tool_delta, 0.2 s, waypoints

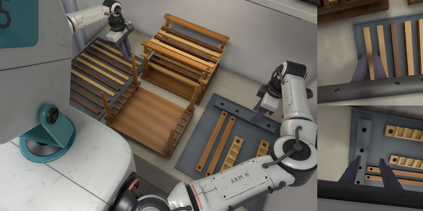R 410 749 409, 0 100 0, -49 0 -87, 53. L -121 824 766, 18 98 -11, -52 0 -85, 15. Base. Camera 846, 3 86 51, 100 -4 0

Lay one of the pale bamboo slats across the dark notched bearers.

L502500491500500500485 B500500500
